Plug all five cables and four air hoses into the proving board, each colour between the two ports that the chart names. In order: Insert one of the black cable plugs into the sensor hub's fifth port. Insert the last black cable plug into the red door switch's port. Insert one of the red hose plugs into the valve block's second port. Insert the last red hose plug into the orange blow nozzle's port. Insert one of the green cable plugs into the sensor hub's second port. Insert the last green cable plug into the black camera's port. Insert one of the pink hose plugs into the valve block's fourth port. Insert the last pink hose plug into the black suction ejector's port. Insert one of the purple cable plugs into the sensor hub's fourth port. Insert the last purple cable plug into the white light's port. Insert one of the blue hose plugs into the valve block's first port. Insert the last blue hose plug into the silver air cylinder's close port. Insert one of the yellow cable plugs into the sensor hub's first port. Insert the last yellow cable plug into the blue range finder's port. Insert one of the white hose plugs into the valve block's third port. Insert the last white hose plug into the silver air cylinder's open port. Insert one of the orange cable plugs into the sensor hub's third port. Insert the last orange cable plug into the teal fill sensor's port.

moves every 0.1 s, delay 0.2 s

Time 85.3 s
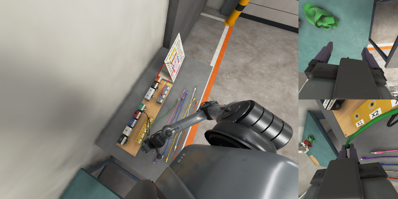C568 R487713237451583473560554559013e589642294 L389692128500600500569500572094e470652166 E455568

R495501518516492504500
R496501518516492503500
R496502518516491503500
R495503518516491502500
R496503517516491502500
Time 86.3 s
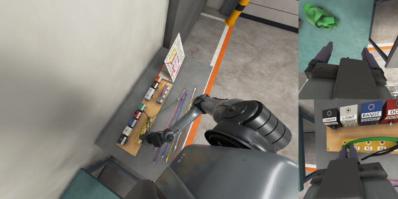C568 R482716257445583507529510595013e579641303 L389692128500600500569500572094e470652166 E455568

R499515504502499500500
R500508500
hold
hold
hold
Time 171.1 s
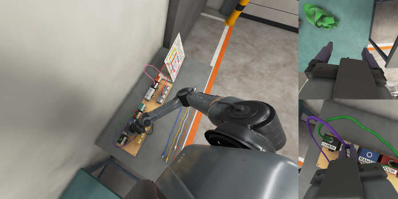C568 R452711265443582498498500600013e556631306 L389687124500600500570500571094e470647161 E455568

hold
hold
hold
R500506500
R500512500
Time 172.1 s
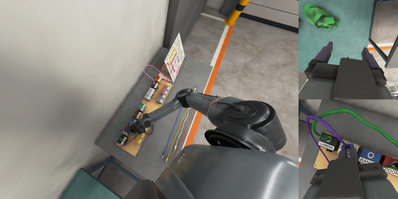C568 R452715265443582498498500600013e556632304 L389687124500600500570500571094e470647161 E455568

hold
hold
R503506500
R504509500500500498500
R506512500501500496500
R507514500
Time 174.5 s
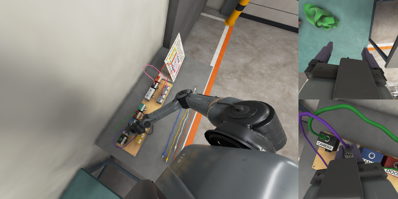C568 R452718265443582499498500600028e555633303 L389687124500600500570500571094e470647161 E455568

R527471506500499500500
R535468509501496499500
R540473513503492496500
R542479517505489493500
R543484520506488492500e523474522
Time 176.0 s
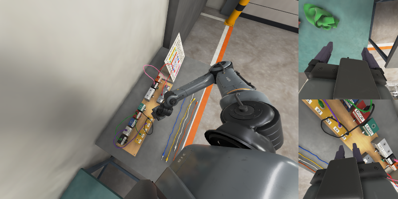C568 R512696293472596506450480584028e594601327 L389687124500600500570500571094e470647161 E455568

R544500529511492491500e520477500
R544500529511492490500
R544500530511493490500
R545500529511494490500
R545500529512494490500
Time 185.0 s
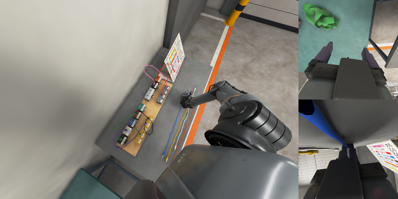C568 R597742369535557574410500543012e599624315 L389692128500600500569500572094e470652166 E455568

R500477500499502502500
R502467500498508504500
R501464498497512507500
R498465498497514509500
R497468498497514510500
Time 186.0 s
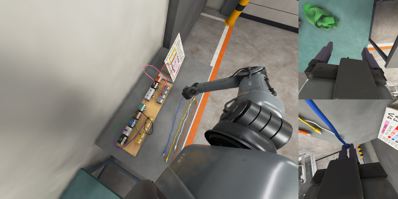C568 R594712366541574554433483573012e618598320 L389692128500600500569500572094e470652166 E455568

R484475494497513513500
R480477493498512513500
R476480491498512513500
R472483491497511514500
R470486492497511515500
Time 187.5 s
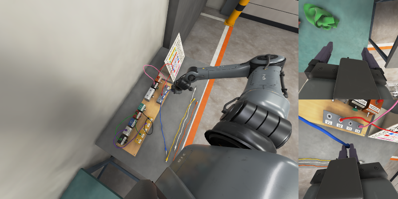C568 R548694351489596526503474597012e619587324 L389692128500600500569500572094e470652166 E455568

R469512491495504517500
R471515492495504517500
R475519492494503517500
R479523493494503516500
R484530495495502514500
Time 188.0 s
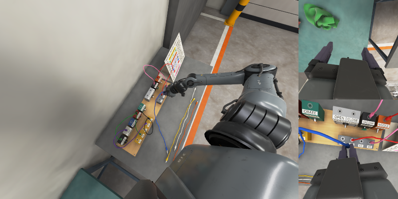C568 R531701346461590518518488598012e620595320 L389692128500600500569500572094e470652166 E455568

R489534496496501511500
R495528498497501506500
R499518499
R500508501
hold
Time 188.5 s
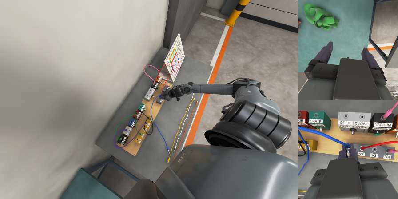C568 R524716344444582512522500597012e618611312 L389692128500600500569500572094e470652166 E455568

hold
hold
hold
hold
hold
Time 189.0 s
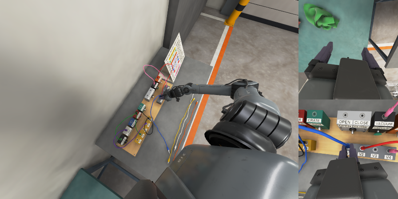C568 R524717344444582512522500597012e617613311 L389692128500600500569500572094e470652166 E455568

hold
R500507500
R500512500
R499510499
R500507500
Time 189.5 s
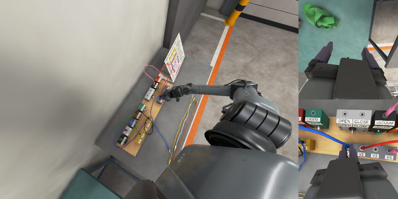C568 R524720344444582512522500598012e616614311 L389692128500600500569500572094e470652166 E455568

R501506500
R500505500
R500503500
hold
hold
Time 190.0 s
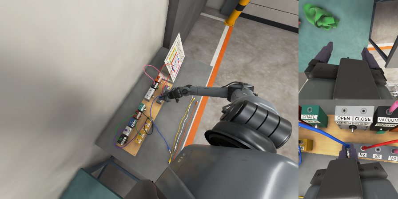C568 R524723344444582513522500597012e614617309 L389692128500600500569500572094e470652166 E455568

hold
R500506499
R500512498
R501514497499500499500
R502515496499500498500
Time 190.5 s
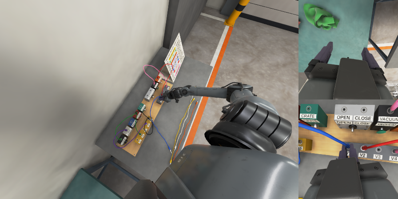C568 R524725344444582513522500597012e614618309 L389692128500600500569500572094e470652166 E455568

R503516495
R503520494499500497500
R503514494
R503510494
R502505497499500499500
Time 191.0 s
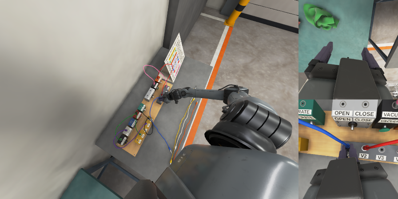C568 R524729344444582513522500597012e612622307 L389693128500600500569500572094e470652166 E455568

R500500500500500500500
R499498501500500500500
hold
hold
hold
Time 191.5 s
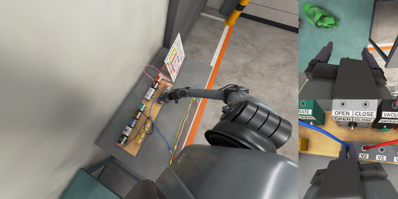C568 R526724339444582514524500597012e614617301 L389687124500600500570500571094e470647161 E455568

hold
hold
hold
hold
R500499500
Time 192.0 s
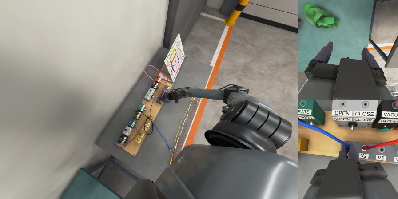C568 R524729344444582513522500597012e612621308 L389692128500600500569500572094e470652166 E455568

R500500500500500500516
R500501500
hold
hold
hold
hold
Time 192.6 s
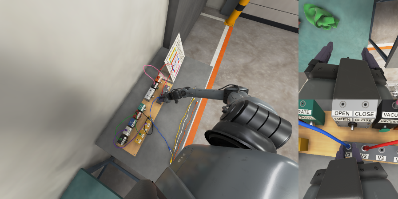C568 R524729344444582513522500597028e612622308 L389692128500600500569500572094e470652166 E455568

R502498499
R507488498
R515477497500500501500
R523468491498502501500
R525463484495505500500e527454510
R520467479491509500500e520456511
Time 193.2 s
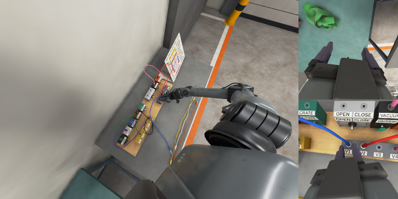C568 R527724344444582513522500597028e616616308 L389692128500600500569500572094e470652166 E455568

R515475477488512501500e513463510
R511481474486512500500e508470509
R509484473485512499500e504474509
R506487471485511499500
R504489468484510499500
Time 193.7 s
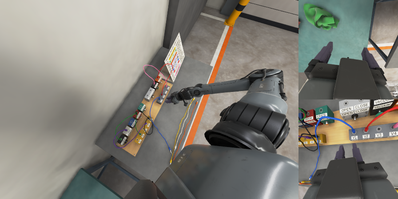C568 R538708332446584508539517591028e626594314 L389692128500600500569500572094e470652166 E455568

R503491465484510498500
R502492464484509497500
R500494461483507496500
R499495460482506495500
R497497459483505495500
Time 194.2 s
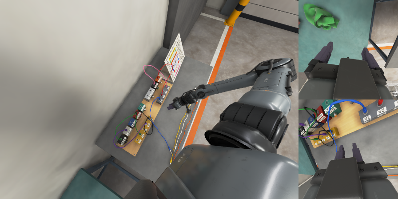C568 R540702314450586493557540572028e626585318 L389692128500600500569500572094e470652166 E455568

R497498458483504494500
R496499456483502492500
R496500457483501491500
R496501457484500491500
R497503457485499489500
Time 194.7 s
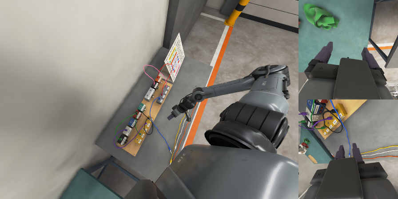C568 R539700288460585466570552549028e626597313 L389692128500600500569500572094e470652166 E455568

R498504458486498488500
R498506460486498487500
R499509462487497486500
R499511463489497485500
R499514466490496484500e466536493
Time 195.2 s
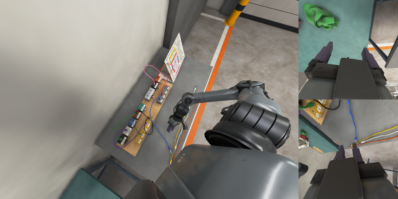C568 R538703265480579442581547536028e617617306 L389692128500600500569500572094e470652166 E455568

R500516469491496484500e461530501
R501519473492496483500e458524506
R503521477493496482500e455521506
R503523482494496482500e452519505
R503525485495495483500e451517504
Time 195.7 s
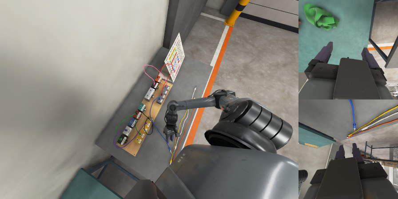C568 R539710248505571430589529535028e600631305 L389692128500600500569500572094e470652166 E455568

R504529489496496484500e450514501
R504531492497497486500e452511498
R502526496499498491500e464506499
R501518498e479502501
R502509500
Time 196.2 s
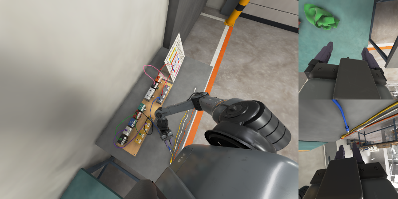C568 R541726240531558425591503540028e573640306 L389692128500600500569500572094e470652166 E455568

hold
hold
hold
R504508491500501500500
R507516482500503500500
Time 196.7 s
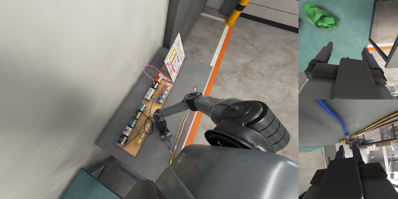C568 R541730240534557425591500541028e568640306 L389692128500600500569500572094e470652166 E455568

R509521480500503500500
R507523486500503500500
R503519492
R502512497
R500506500
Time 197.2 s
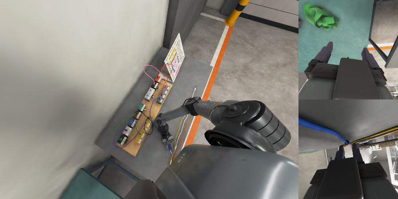C568 R545741232530557423593500537028e567644299 L389692128500600500569500572094e470652166 E455568

R500502501501500500500
R500502501501500500472
hold
hold
hold
hold
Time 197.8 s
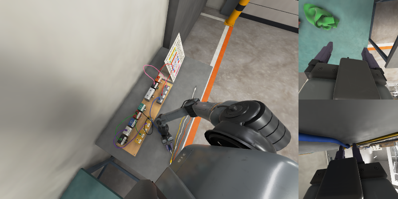C568 R545742232530557423593500537027e566645298 L389692128500600500569500572094e470652166 E455568

hold
hold
hold
R502489500501500501500
R502475501502501502500
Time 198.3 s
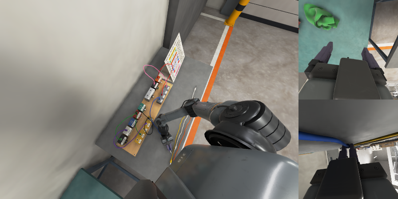C568 R545742232530557423593500537012e566645298 L389692128500600500569500572094e470652166 E455568

R499463503503503507500
R496457504503504513500
R495455506505505516500e549471523
R494457510506506516500
R492458516507506516500
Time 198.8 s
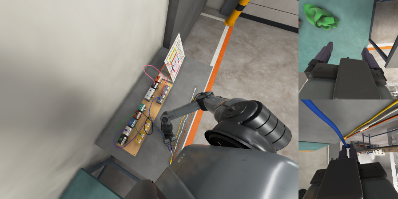C568 R544725233518565426594512533012e583638306 L389692128500600500569500572094e470652166 E455568

R490460521508506516500
R489463527509506515500
R487466534510505514500
R485472541511505513500
R485479546511505512500
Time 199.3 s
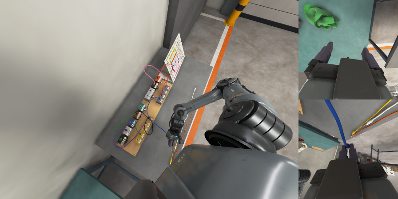C568 R539702245489577437590535527012e605618317 L389692128500600500569500572094e470652166 E455568

R484485549512504511500
R484490552513503510500
R483496554514503509500
R484499554514502509500
R484501554515501507500
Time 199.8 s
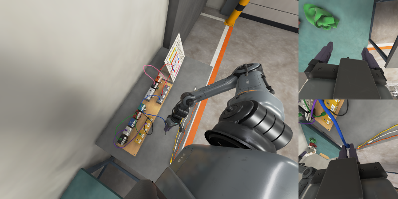C568 R529693272468585457583547530012e614599324 L389692128500600500569500572094e470652166 E455568

R484501555516500506500
R484500555516499505500
R485500555516499504500
R486501554516498503500
R486500554516496502500
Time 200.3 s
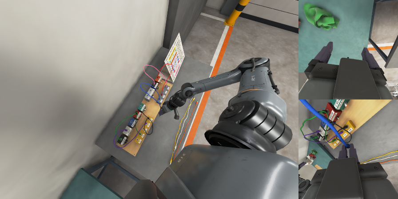C568 R520693302457588483577546544012e615593326 L389692128500600500569500572094e470652166 E455568

R486500552516495501500
R486500552517494501500e491504505
R487502550516492501500
R487503550516492500500
R487505547516491499500
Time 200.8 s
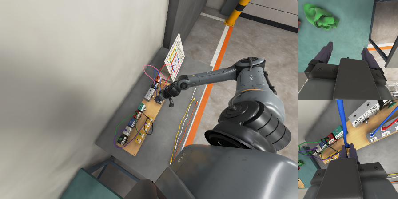C568 R512693332453588506570532564012e611595328 L389692128500600500569500572094e470652166 E455568

R488508545516490499500
R488512543515489499500
R489516539514488499500
R491525532511490499500
R494531524508493499500
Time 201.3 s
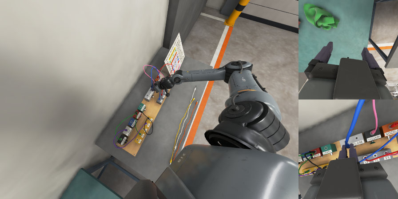C568 R504698358451584522555510583012e604601329 L389692128500600500569500572094e470652166 E455568

R497527512505496499500
R499519503
R500510500
hold
hold
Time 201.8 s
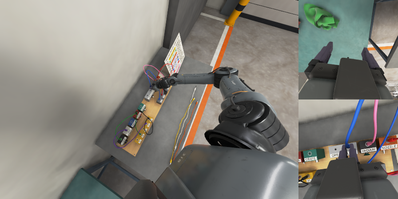C568 R502711366450583526547500588012e597611328 L389692128500600500569500572094e470652166 E455568

hold
hold
hold
hold
hold
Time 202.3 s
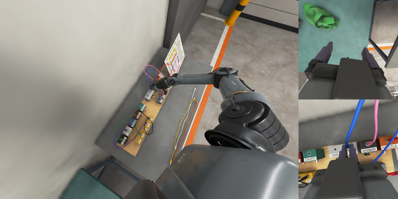C568 R502711366450583526547500588012e596612328 L389692128500600500569500572094e470652166 E455568

R500506500
R500512500501500501500
R500511500
R501507500
R500505500
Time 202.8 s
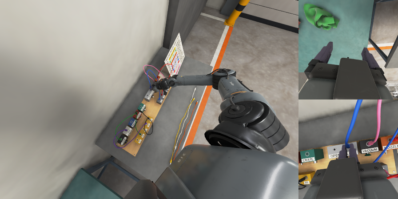C568 R502715366449582527547500588012e595614327 L389692128500600500569500572094e470652166 E455568

R500506500
hold
R500501500
hold
hold
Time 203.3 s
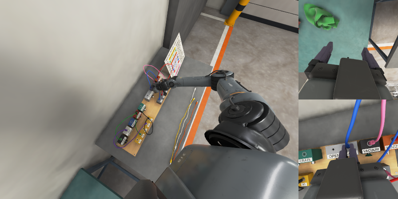C568 R502717366449582527547500588012e594615326 L389692128500600500569500572094e470652166 E455568

R501506499
R501512499499500499500
R502515497e493504501
R503517495499499498500e492505500
R504518494498499497500
R504521493
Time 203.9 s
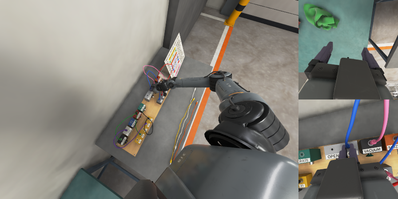C568 R502720366449582527547500588012e593616326 L389693128500600500569500572094e470652166 E455568

R504516493
R504512494
R502506497499500499500
R500500500500500500500
R499498501500500500500
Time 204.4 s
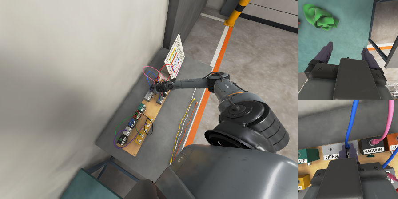C568 R502723366449582527546500589012e591618325 L389693128500600500569500572094e470652166 E455568

hold
hold
R500499500
R500500500500500500516
R500501500
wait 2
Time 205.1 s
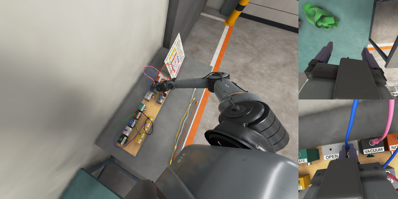C568 R502723366449582527546500589012e591618325 L389692128500600500569500572094e470652166 E455568

hold
hold
R502498499
R507488496
R512478492500501501500
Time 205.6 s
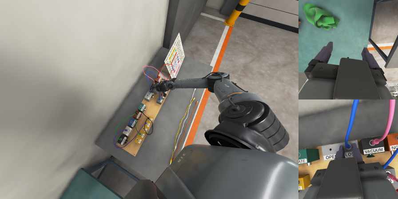C568 R502723366449582527546500589028e592618325 L389692128500600500569500572094e470652166 E455568

R519471484499501501500
R524468474496502501500
R523471466491505501500
R520478461487507501500
R517485459484507501500
